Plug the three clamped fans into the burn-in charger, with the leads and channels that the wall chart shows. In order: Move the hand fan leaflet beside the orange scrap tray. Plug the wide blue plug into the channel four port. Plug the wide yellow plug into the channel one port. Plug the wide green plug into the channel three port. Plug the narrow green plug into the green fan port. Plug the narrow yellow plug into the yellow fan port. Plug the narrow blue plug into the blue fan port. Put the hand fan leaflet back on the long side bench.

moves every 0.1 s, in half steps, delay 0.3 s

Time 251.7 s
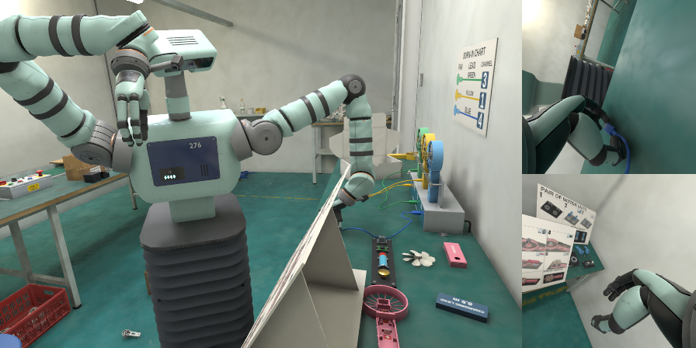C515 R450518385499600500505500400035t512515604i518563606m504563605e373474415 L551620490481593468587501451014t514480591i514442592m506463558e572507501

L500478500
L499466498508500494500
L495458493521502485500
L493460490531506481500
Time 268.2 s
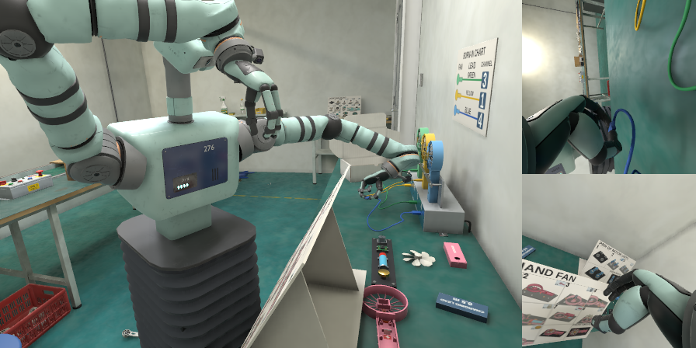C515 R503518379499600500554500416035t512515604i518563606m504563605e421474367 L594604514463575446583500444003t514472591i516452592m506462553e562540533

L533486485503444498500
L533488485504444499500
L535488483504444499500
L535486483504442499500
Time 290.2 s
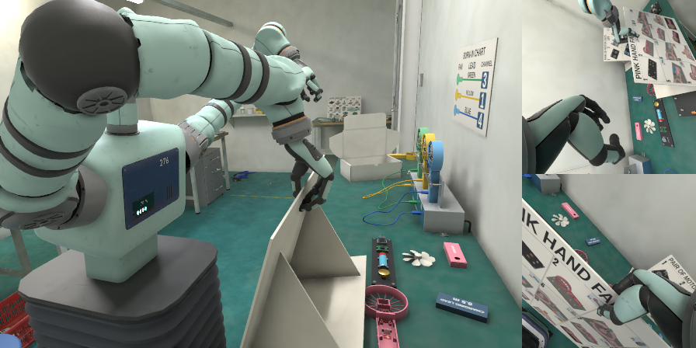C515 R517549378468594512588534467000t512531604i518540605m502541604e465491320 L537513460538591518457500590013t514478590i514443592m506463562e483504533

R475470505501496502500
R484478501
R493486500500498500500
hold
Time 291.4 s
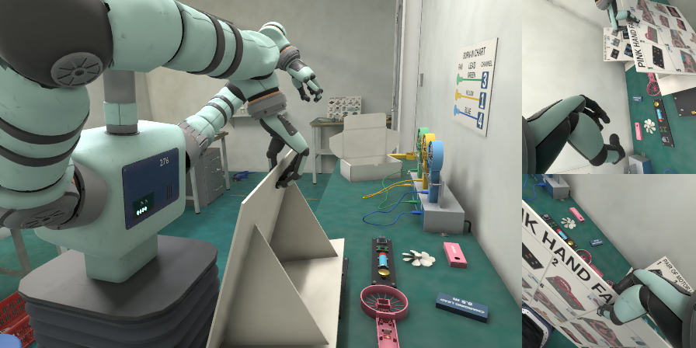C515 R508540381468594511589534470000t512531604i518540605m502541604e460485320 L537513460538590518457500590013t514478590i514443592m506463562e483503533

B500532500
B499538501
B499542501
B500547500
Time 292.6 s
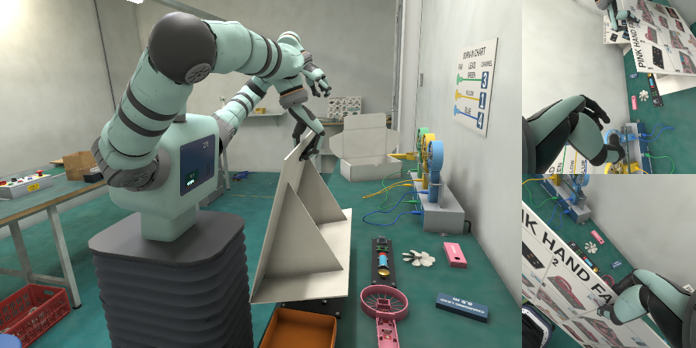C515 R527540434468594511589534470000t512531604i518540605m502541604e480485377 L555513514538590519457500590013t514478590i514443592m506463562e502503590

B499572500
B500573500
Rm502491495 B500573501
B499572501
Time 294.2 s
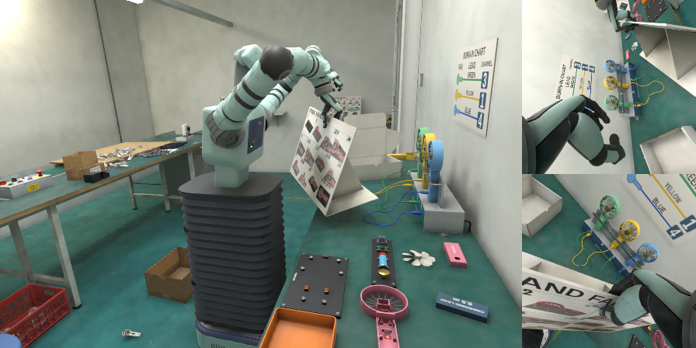C515 R563540543468594510589534470000t509533603i517538604m508544606e515486482 L592513623538591519457500590013t514478590i514443592m506463562e536503695

B500526500
B499520500
B499514500
Rt512532481m497487493 B500508500
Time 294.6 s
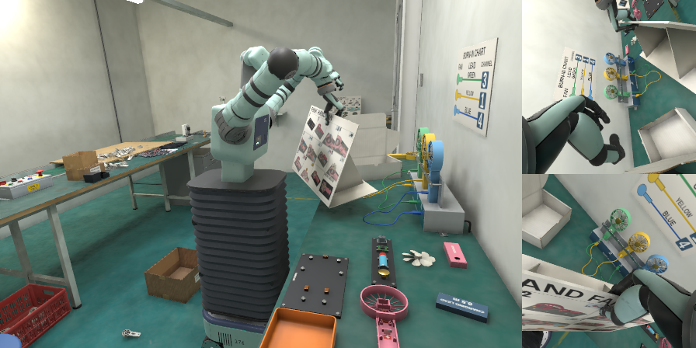C515 R569540560468594510589534470000t509533603i518538604m508544605e521486500 L597513641538591519456500590013t514478590i514443592m506463562e543503713

hold
hold
hold
hold
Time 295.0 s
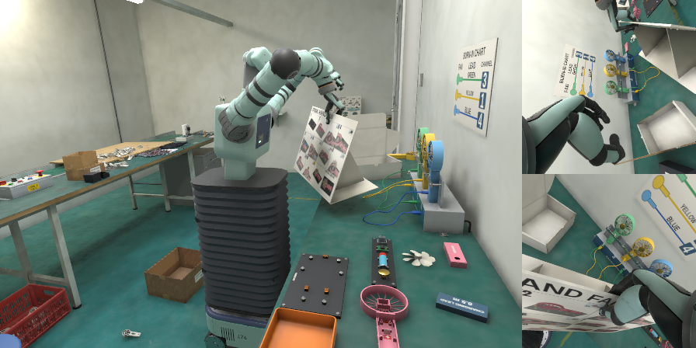C515 R571540566468594510589534470000t509532603i518538604m505545606e523486504 L599513646538591519456500590013t514478590i514443592m506463562e544503717

Ri496477487m503491495
hold
hold
hold
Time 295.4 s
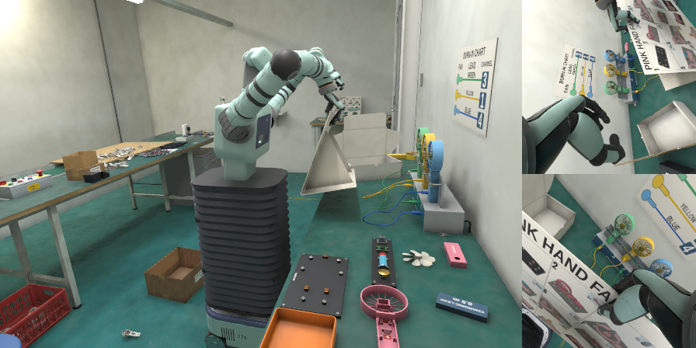C515 R571540565468594511589534470000t513532604i518541605m502541604e523486504 L599513645538590519456500590013t514478590i514443592m506463562e544503717

R498518489
R499542481500502500500m499490494
R500554486
R498554494
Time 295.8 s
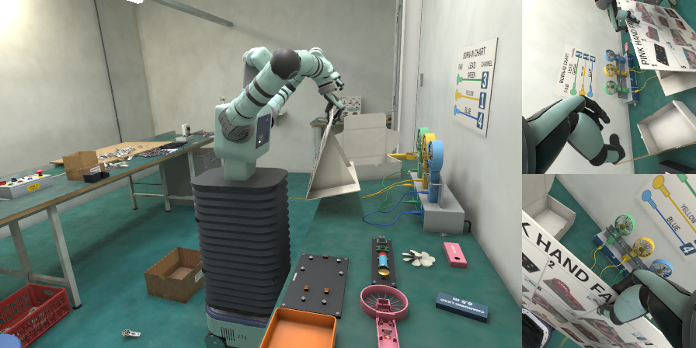C515 R571540565468594510589534470000t513532604i518540605m505542605e523485504 L599513645538591519456500590013t514478590i514443592m506463562e544503717

R497532499m497489493
hold
hold
hold
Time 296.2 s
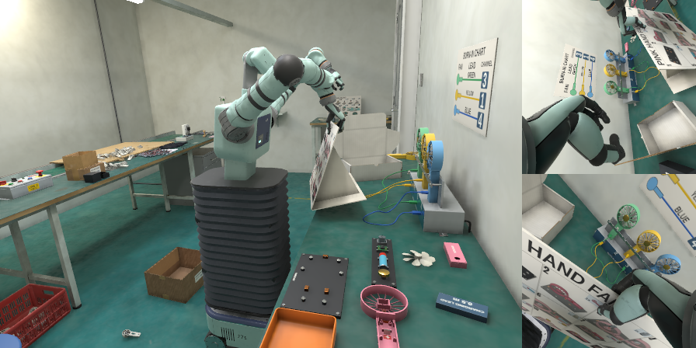C515 R571553563468594511589534470000t513532604i518540605m507542605e526491502 L599513645538591519456500590013t514478590i514443592m506463562e544504717

R496504498t510531483i497480489m500490495
R499510498503502501500t509527486i497483491m500492495
R507512495t509524489i497485493m500493496
R514512493500500500500t509522491i498487494m500494497
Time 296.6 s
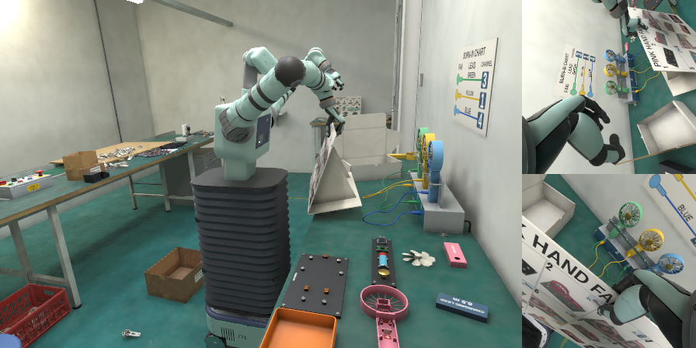C515 R571553563468594511589534470000t512532604i518540605m504542605e526492501 L599513645538591519456500590013t514478590i514443592m506463562e543503717

R519512492t508520491i498488494m500495497
R520510491t507519492i498488495m500496498
R520508491t506518493i498489495
R520508491t506516494
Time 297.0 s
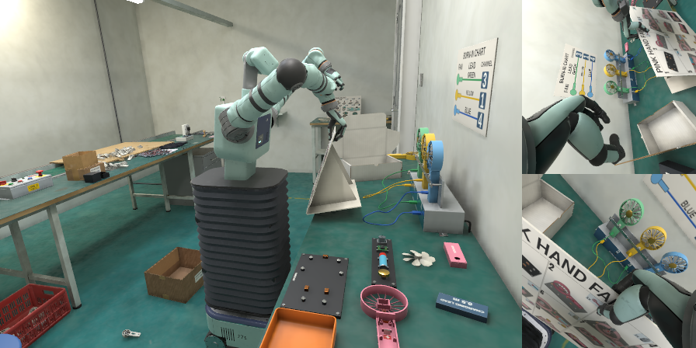C515 R573557562467594512589535469000t513531604i518540605m503542605e527493501 L599513645538591519456500590013t514478590i514443592m506463562e544503717

R520510491t504516494i500489495m501496498
R520508491t504515494
R520508491t503515494i498488495
R520508491t501515494i494487494
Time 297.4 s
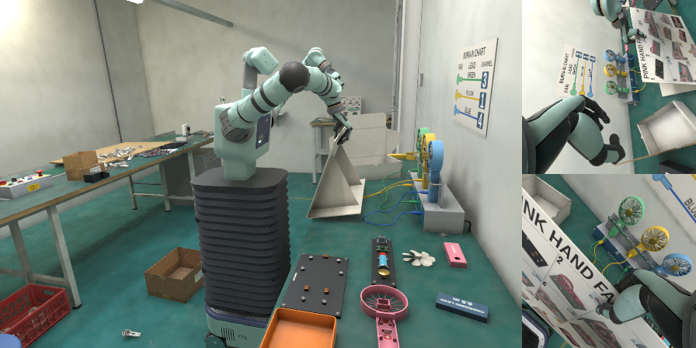C515 R578559561467594512589535469000t515531604i517542605m503542605e529496502 L599513645538591519456500590013t514478590i514443592m506463562e543504717

R515506494
R509504496
hold
Rt501515494i496488494
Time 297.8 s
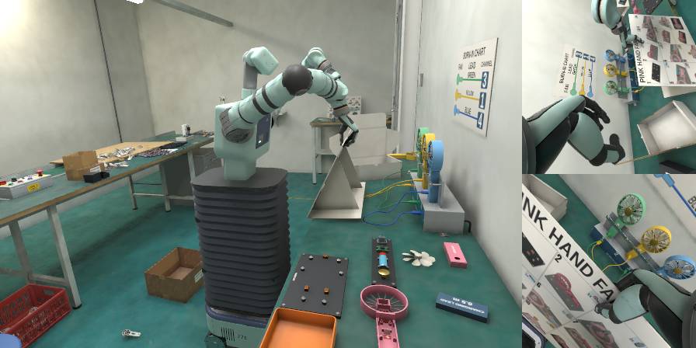C515 R584562559467594512589535469000t517531604i522541605m504542605e531498503 L599513645538591519456500590013t514478590i514443592m506463562e543503717

hold
R496498498
R496500498t501511496i501492497m500498499
Rt501504499i502497499m500499500
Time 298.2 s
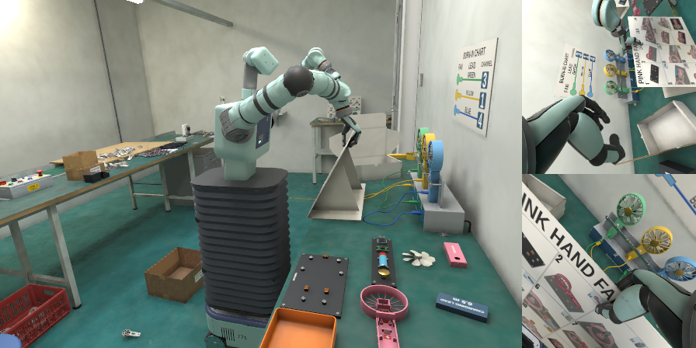C515 R585563558467594512589535469000t515531604i517542605m504542605e532499503 L599513645538591519456500590013t514478590i514443592m506463562e543504717

Rt501499500i501500500m500501500
R496498498t500498500i500501500
Rt500498500i500501500m500502500
Rt500497500i501502500m500502500
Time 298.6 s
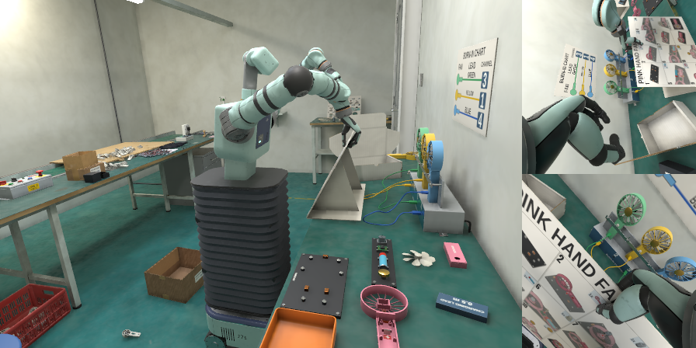C515 R585563558468594512589534469000t515531604i517543606m504543605e532499503 L599513645538591519456500590013t514478590i514443592m506463562e544503717

Rt500494500i500507500m500508500
Rt499489500i500516499m500513500
Rt498486500i500522497m500513499
Rt498490500i501516499m500513500
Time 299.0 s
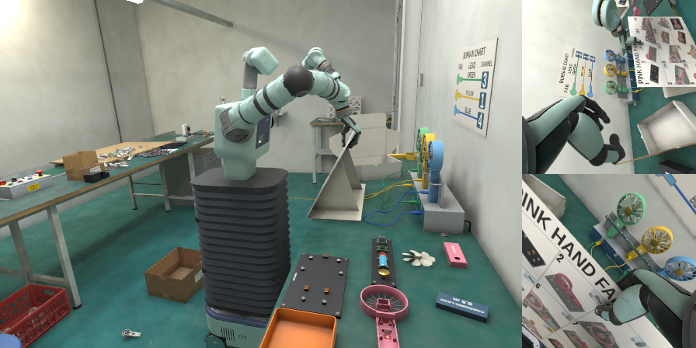C515 R585563558467594512589535469004t515528604i517545606m504545605e532499503 L599513645538591519456500590013t514478590i514443592m506463562e543503717

Rt498495500i501507500m500508500
Rt499499500i501500501
Ri500498501
hold
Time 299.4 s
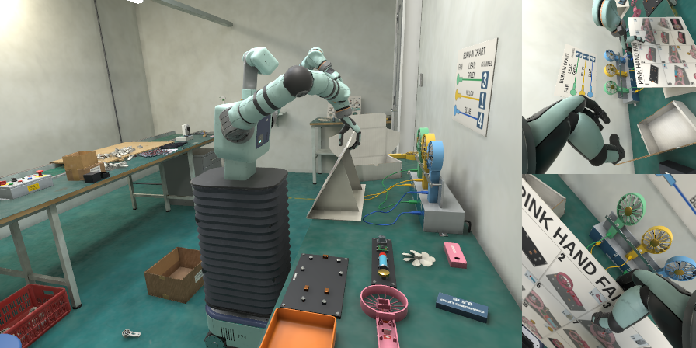C515 R585563558468594512589534469034t514516604i517565604m504560605e532499503 L599513645538591519456500590013t514478590i514443592m506463562e543503717

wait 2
R499496498
R503484498
R508472494
R513460494
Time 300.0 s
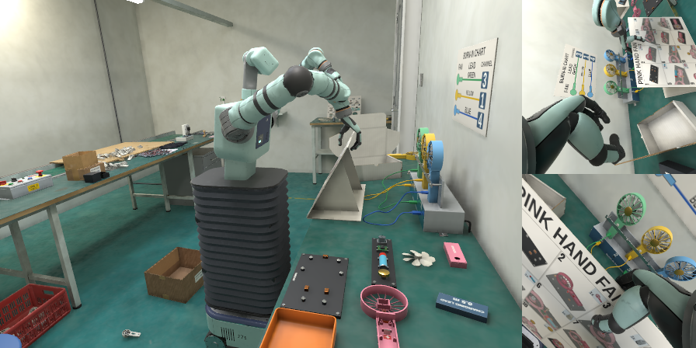C515 R585563558468594512589534469035t513515604i518563605m504563605e532499503 L599513645538591519456500590013t514478590i514443592m506463562e543503717

R517450493
R519448492
R518450490
R514460493
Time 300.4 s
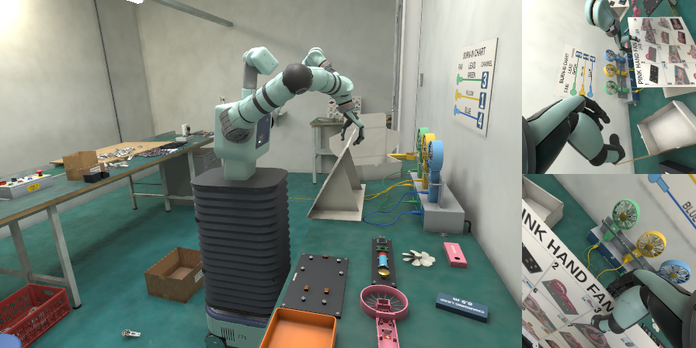C515 R588555557467594512589535469035t513515604i518563605m504563605e531496504 L599513645538591519456500590013t514478590i514443592m506463562e543503717

R509472496499498498500
R502484496
hold
hold
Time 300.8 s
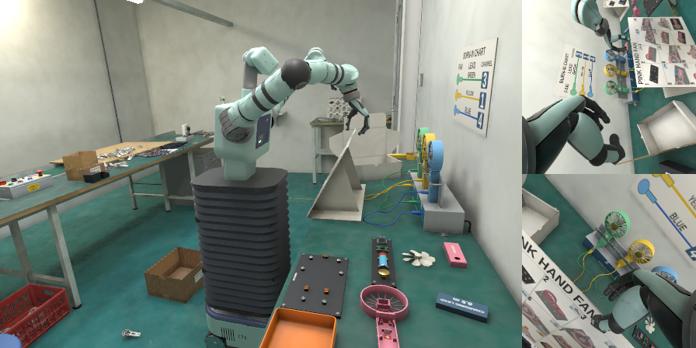C515 R592547556468594511589534470035t513515604i518563605m504563605e530493506 L599513645538591519456500590013t514478590i514443592m506463562e543503717

hold
R497498499495500486500
R494496502490500471500
R489496502486500459500
R481496504483500454500
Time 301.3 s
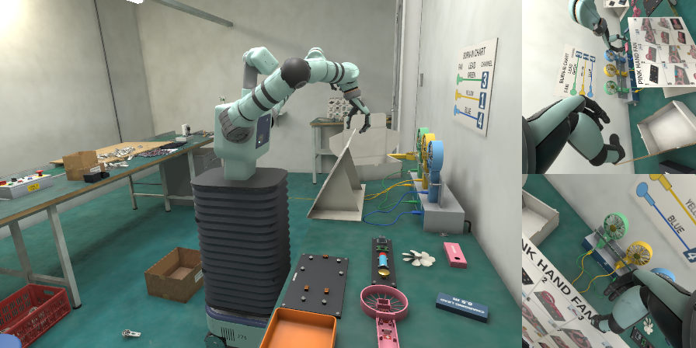C515 R592546556468594511589534470035t513515604i518563605m504563605e530492506 L599513645538591519456500590013t514478590i514443592m506463562e543503717

R450498515482500471500
R420502528485500493500
R409512533486500505500
R411524532484502509500
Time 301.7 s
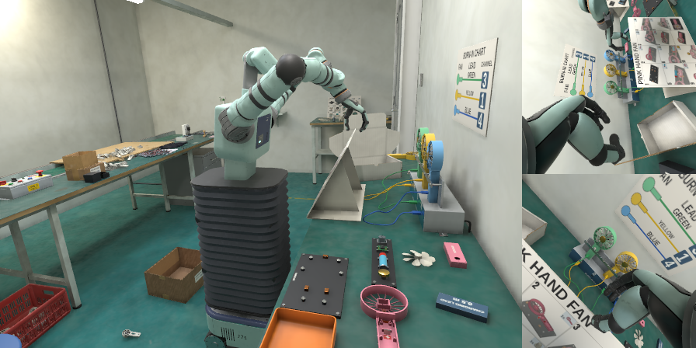C515 R591546556496600501595504468035t513515604i518563605m504563605e526489504 L599513645538591519456500590013t514478590i514443592m506463562e543504717

R424548528484502509500
R439570520484500509500
R450582515484500509500
R454586515483500507500
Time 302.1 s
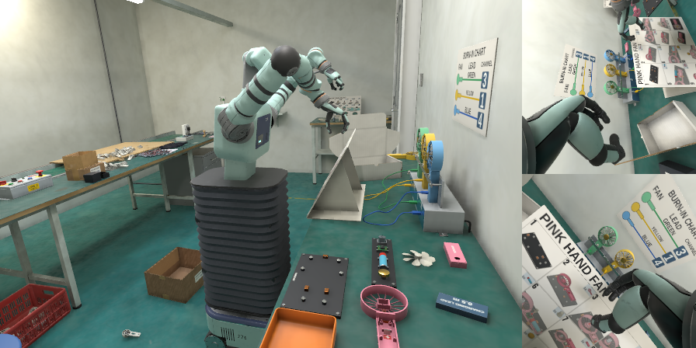C515 R574549562498599489595499468035t513515604i518563605m504563605e524482509 L599513645538591519456500590013t514478590i514443592m506463562e544503717

R456586513485500506500
R456586513486500505500
R457588512487500506500
R460588513487500506500
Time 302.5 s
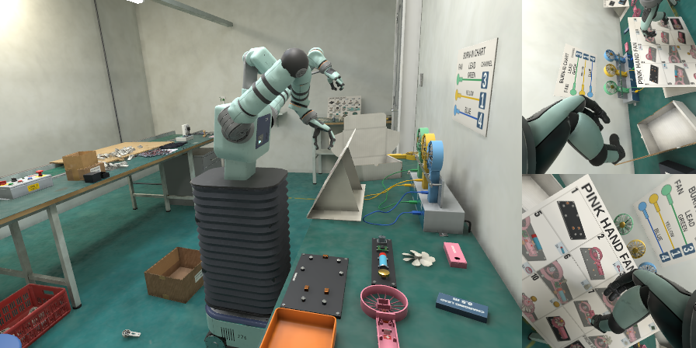C515 R562567566493597477595499468035t513515604i518563605m504563605e533485521 L599513645538591519456500590013t514478590i514443592m506463562e544503717

R462588512489500505500e544570567
R464590510492500503500e540580558
R470592509494500502500
R480588506494500502500
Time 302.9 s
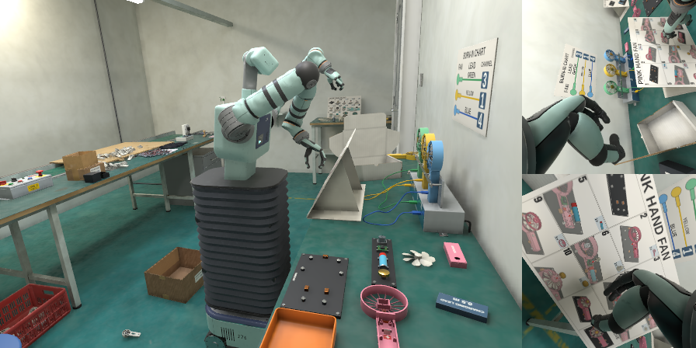C515 R553587569489594466595500468035t513515604i518563605m504563605e544496537 L599513645538591519456500590013t514478590i514443592m506463562e544503717

R491570501
R501546497
R502522496
R499506498
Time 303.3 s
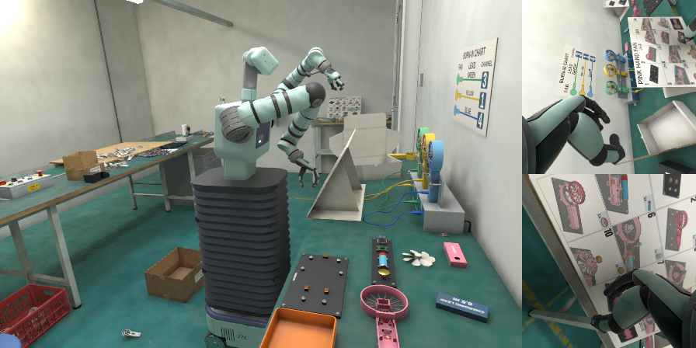C515 R547607571487591461595500467035t513515604i518563605m504563605e551513549 L599513645538591519456500590013t514478590i514443592m506463562e544503717

hold
hold
hold
hold
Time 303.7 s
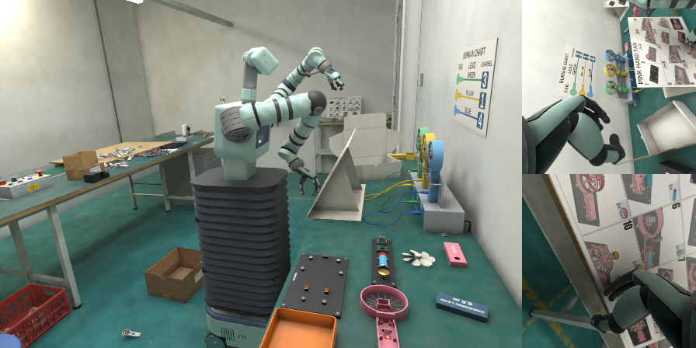C515 R548614570487591460595500467035t513515604i518563605m504563605e552519551 L599513645538591519456500590013t514478590i514443592m506463562e544503717

hold
R500496500
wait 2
R497498499
hold
R502498496
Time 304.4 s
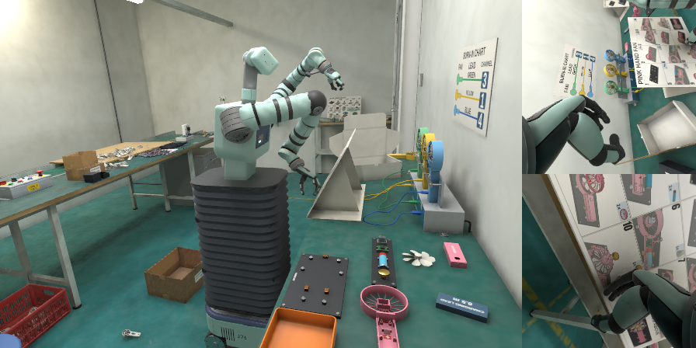C515 R548614571487591461595500467035t513515604i518563605m504563605e552519551 L599513645538591519456500590013t514478590i514443592m506463562e544503717

R510498493
R519498492
R526498489
R531498486
R531498486498500501500m500503501e501500477
R533498487
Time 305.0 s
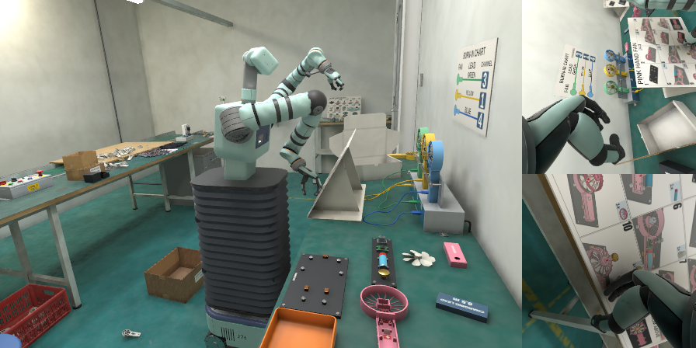C515 R551614570487591461595500467034t513515604i518563605m504561605e552518549 L599513645538590519456500590013t514478590i514443592m506463562e544503717

R533498487m500504501
R533498487
R530498487m500505500
R530498487
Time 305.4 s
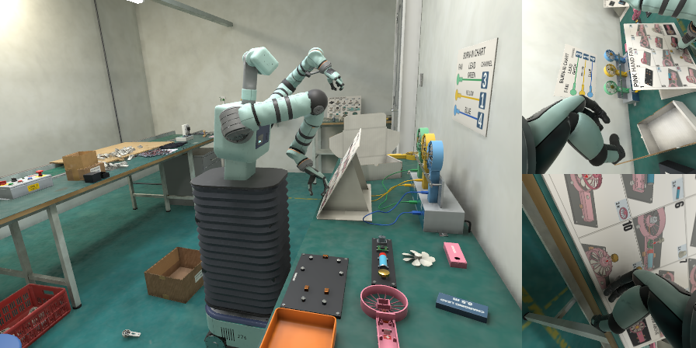C515 R559614567486590460595500467034t513515604i518563605m503561605e552517545 L599513645538591519456500590013t514478590i514443592m506463562e544503717

R533498487
R533498487m500504501
R533498487m500503501
R530496487
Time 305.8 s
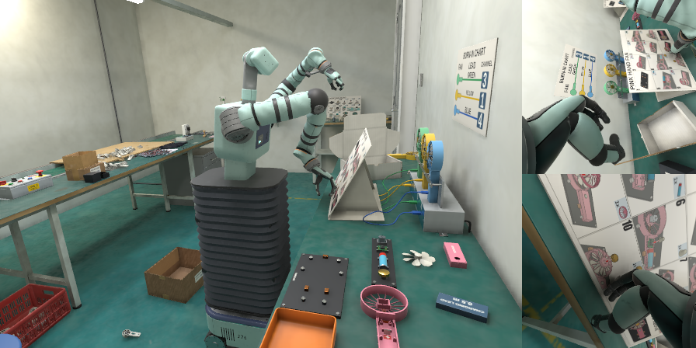C515 R566614564486590460594500467035t513515604i518563605m503563605e552517542 L599513645538591519456500590013t514478590i514443592m506463562e544503717

R530498487
R528498488
R520498491
R513498494
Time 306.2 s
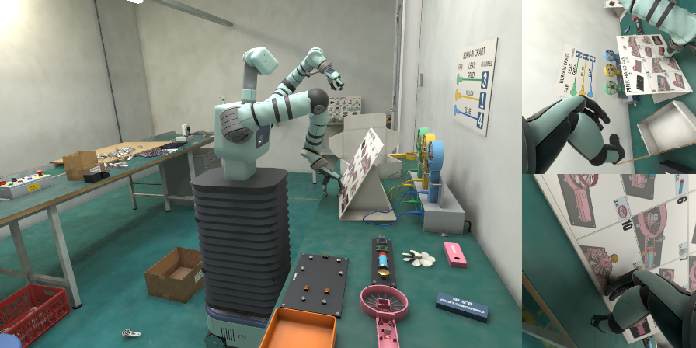C515 R572614562486590460595500467036t513515604i518563605m503564605e552517540 L599513645538591519456500590013t514478590i514443592m506463562e544503717

hold
hold
hold
hold
